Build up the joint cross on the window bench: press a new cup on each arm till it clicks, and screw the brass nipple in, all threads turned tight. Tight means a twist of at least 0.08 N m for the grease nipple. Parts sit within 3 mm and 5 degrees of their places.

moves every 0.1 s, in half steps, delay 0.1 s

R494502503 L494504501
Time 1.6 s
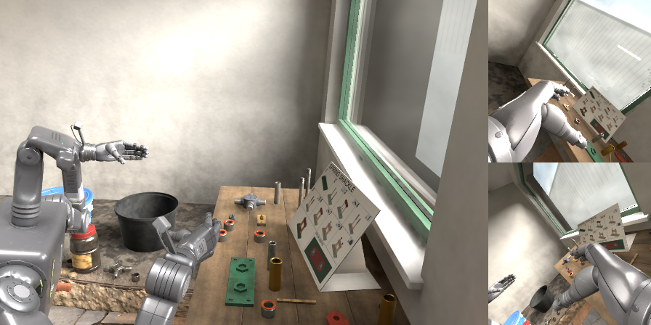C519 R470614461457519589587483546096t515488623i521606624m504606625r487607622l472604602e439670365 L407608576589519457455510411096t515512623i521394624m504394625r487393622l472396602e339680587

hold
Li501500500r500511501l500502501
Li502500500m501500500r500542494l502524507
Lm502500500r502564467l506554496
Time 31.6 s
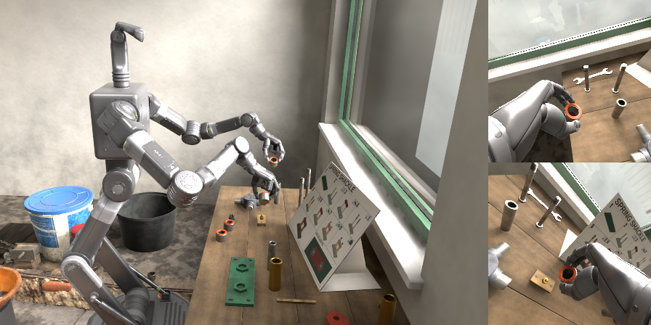C519 R524654598504599489600496500033t515521624i524568625m506570624r490543556l478542551e457623537 L538644680507591459401503490034t515480624i524431625m506431625r490457556l478458551e438626719

hold
hold
hold
hold
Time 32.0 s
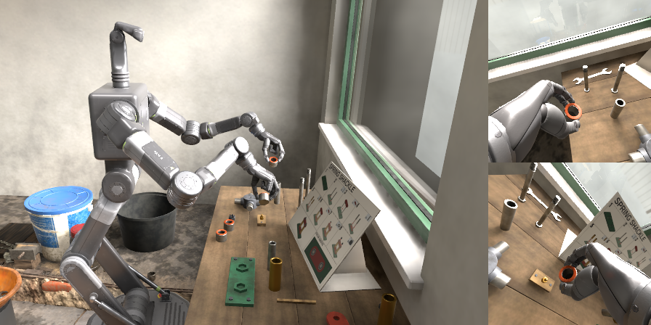C519 R524654598504599489600496500033t515521624i524568625m506570624r490543556l478542551e457623537 L538644680507591459401503490034t515480624i524431625m506431625r490457556l478458551e438626719

hold
R491504511490502499500 L493490491510502501500
R482508520478502500500 L484478479522502502500
R473512531468504499500 L477464468534504501500
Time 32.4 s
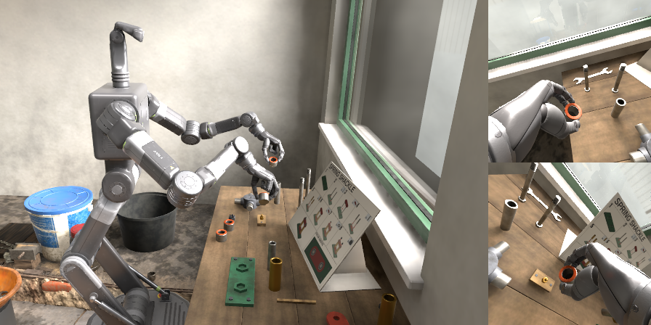C519 R523654598504599487600496500033t515521624i524568625m506570624r490543556l478542551e457624538 L537644679506592461401503490034t515480624i524431625m506431625r490457556l478458551e438626719

R469514533462504500500 L474462462538504500500
R467516537458504500500 L472458458542504500500
R467518537458504500500 L472460458542504500500
R467522537458506500500 L475466464536504501500t501477494
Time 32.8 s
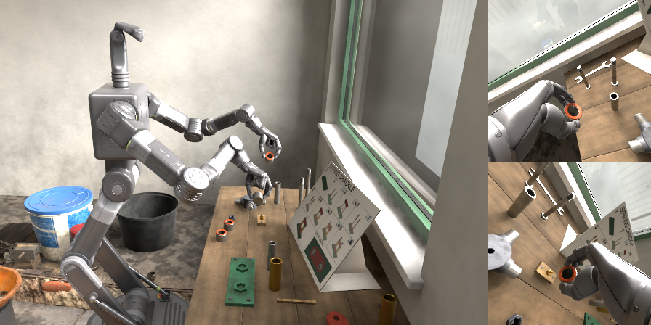C519 R517656603503593464600496498033t515521624i524568625m506570624r490543556l478542551e461624550 L532636673506599485400505494034t515480624i524431625m506431625r490457556l478458551e443622717

R467526537460506500500 L481474472528504501500
R477536536472504501500 L489486487
R487544531482502500500t500522494m500490496 L496494496506500501500
R494536521
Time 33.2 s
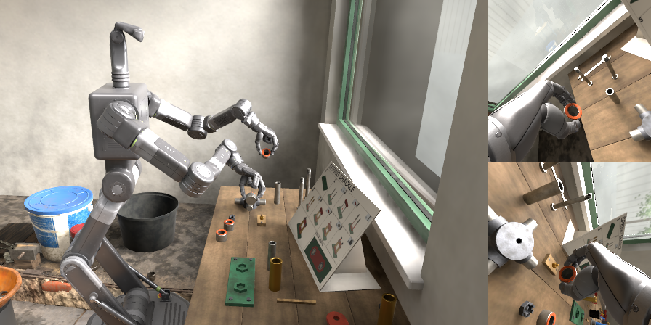C519 R512661609502581441600495496033t515521624i524568625m506570624r490543556l478542551e463625564 L528630668506600505400506497034t515480624i524431625m506431625r490457556l478458551e448618713

R497520510
hold
hold
hold
